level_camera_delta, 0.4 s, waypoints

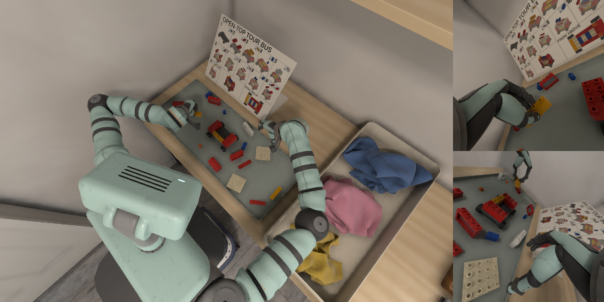R 133 799 404, 0 100 -1, -52 0 85, 74, tips 12 -4 104, 20 82 105, 6 82 105. L -179 793 522, 3 98 20, -16 20 -97, 10, tips 13 -27 104, 20 -50 105, 6 -50 105. Base. Camera 897, -4 92 39, 100 4 0

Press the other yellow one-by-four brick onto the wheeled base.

R500500500t500500500i500500500m500500499 L604499454500551500490t502483494i498507498m498508497
